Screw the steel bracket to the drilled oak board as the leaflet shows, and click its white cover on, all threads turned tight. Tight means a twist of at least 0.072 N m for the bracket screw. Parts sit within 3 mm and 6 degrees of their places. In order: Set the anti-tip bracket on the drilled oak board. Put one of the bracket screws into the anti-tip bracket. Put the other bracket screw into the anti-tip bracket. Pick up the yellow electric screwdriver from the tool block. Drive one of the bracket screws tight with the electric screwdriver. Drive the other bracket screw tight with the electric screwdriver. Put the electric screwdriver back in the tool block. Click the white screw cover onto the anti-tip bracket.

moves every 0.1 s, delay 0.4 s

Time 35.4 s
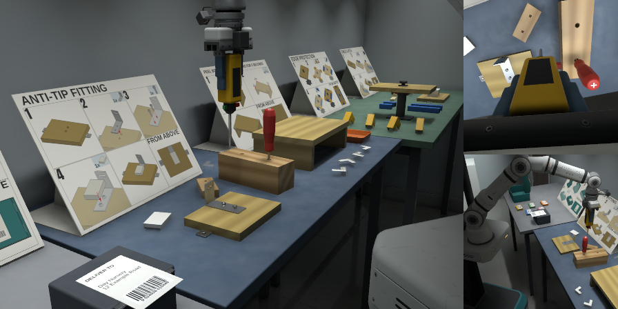C516 R495531487500600500566500576042e551446418

R498521466
R499519479500501500500
R499517488
R500510496
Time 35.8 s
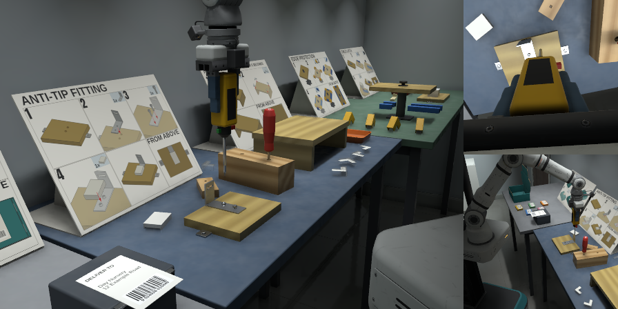C516 R493540466500600500566500575042e551439407

R500503499
hold
hold
R500500500
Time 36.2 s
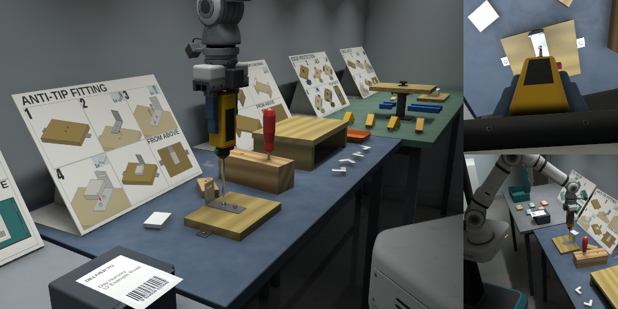C516 R493547460500600500566500575042e549439406

R501503500
R501505499
R500506499
R500506500
R500506500
